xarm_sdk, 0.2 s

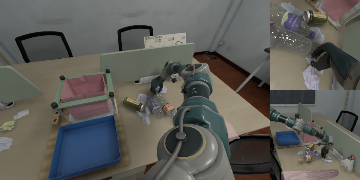R 369 -648 767, -11 -14 -98, 63 76 -17, 14, tips 15 33 124, 24 62 125, 6 61 125, -10 40 66, -21 39 60. Base. Head -50 45. Camera 104 -69 1407, 45 -54 -71, -76 -64 0
arm.set_servo_cartesian([369.2, -647.8, 766.9, -170.0, 0.4, 140.6])
arm.set_gripper_position(122)
arm.move_thumb(15.4, 32.8, 124.4)
arm.move_index(23.5, 62.0, 125.0)
arm.move_middle(6.2, 61.1, 125.1)
arm.move_ring(-10.0, 40.1, 65.8)
arm.move_little(-21.3, 39.2, 59.6)
base.move(0.0, 0.0, 0.0)
head.move(-49.9, 45.0)

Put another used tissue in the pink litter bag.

arm.set_servo_cartesian([368.8, -648.1, 766.1, -169.9, 0.4, 140.6])
arm.set_gripper_position(56)
arm.move_thumb(15.4, 36.7, 124.4)
arm.move_index(23.5, 58.0, 125.0)
arm.move_middle(6.1, 56.1, 125.1)
arm.move_ring(-10.1, 40.2, 66.4)
arm.move_little(-20.5, 39.2, 59.2)
base.move(0.0, -0.1, 0.0)
head.move(-49.8, 45.0)
